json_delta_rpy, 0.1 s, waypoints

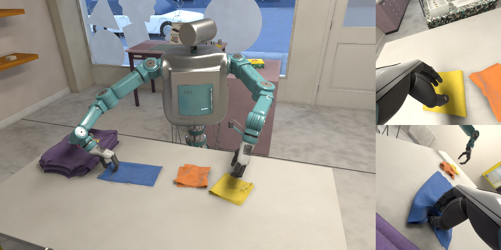R 505 -438 816, 2 9 -100, 26 96 9, 21, tips 15 30 124, 21 67 125, 4 66 125. L 661 129 900, -31 -32 -90, -95 10 29, 34, tips 15 -22 124, 21 -71 125, 4 -71 125. Base. Camera 1570 -64 1618, -88 1 -48, 3 100 -4

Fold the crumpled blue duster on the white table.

{"right": {"position": {"x": 0.1, "y": 1.1, "z": -5.0}, "rotation": {"roll": 0.8, "pitch": -0.2, "yaw": -0.1}, "grip": 0.09, "thumb": {"thumb_x": 0.7, "thumb_y": 5.1, "thumb_z": -1.4}, "index": {"index_x": 0.0, "index_y": -5.5, "index_z": -1.4}, "middle": {"middle_x": 0.0, "middle_y": -2.1, "middle_z": -0.4}}, "left": {"position": {"x": 0.4, "y": -0.5, "z": -0.1}, "thumb": {"thumb_x": 0.1, "thumb_y": 0.3, "thumb_z": 0.0}, "index": {"index_x": 0.0, "index_y": 0.4, "index_z": 0.0}, "middle": {"middle_x": 0.0, "middle_y": 0.4, "middle_z": 0.0}}, "base": {"forward": 0.0, "left": 0.1, "turn_left": 0.0}}
